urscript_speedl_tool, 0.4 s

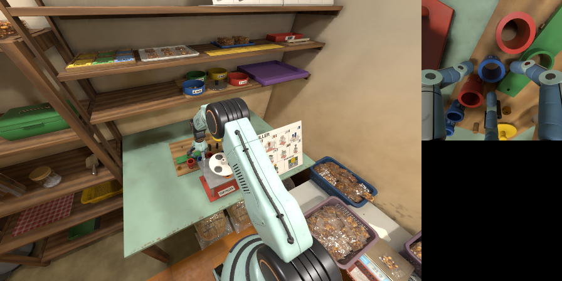R -67 701 578, -1 100 -1, -40 0 92, 62, tips 0 -39 146, 34 20 146, -34 19 147. Base. Head -24 44. Camera 1576, 0 70 72, 100 0 0

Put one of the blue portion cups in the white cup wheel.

speedl(in_tool([0.001, 0.000, 0.050, 0.00, 0.00, 0.00]), a=5)
rq_move(143)
set_thumb([0.000, 0.000, 0.000])
set_index([0.000, 0.000, 0.000])
set_middle([0.000, 0.000, 0.000])
set_base([0.000, 0.000, 0.000])
set_head([0.00, 0.00])
